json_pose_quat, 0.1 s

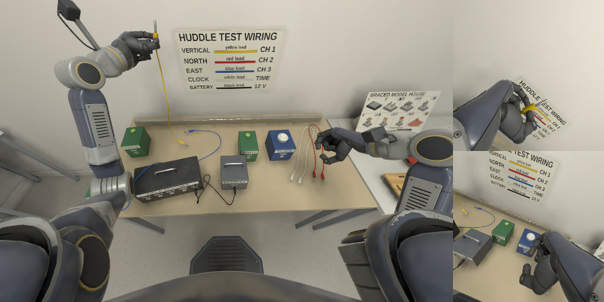R 373 -298 306, 0 34 -94, 100 0 0, 9, tips 18 30 106, 18 64 108, 6 43 74, -10 40 66, -22 39 60. L 643 190 526, 50 -86 -9, -87 -50 0, 2, tips 19 -34 106, 20 -57 108, 6 -45 63, -10 -43 56, -22 -42 51. Base. Camera 106 -2 701, 58 -1 -81, -2 -100 0
{"right": {"position": [0.373, -0.298, 0.306], "rotation": [0.122, -0.696, -0.697, -0.124], "gripper": 0.009, "thumb": [0.018, 0.030, 0.106], "index": [0.018, 0.064, 0.108], "middle": [0.006, 0.043, 0.074], "ring": [-0.010, 0.040, 0.066], "little": [-0.022, 0.039, 0.060]}, "left": {"position": [0.643, 0.190, 0.526], "rotation": [0.336, 0.638, -0.369, 0.586], "gripper": 0.002, "thumb": [0.019, -0.034, 0.106], "index": [0.020, -0.057, 0.108], "middle": [0.006, -0.045, 0.063], "ring": [-0.010, -0.043, 0.056], "little": [-0.022, -0.042, 0.051]}, "base": [0.000, 0.000, 0.000]}

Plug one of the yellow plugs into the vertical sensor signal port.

{"right": {"thumb": [0.018, 0.029, 0.106], "little": [-0.021, 0.039, 0.059]}, "left": {"position": [0.642, 0.196, 0.521], "gripper": 0.000, "thumb": [0.020, -0.042, 0.102], "index": [0.020, -0.049, 0.104]}}
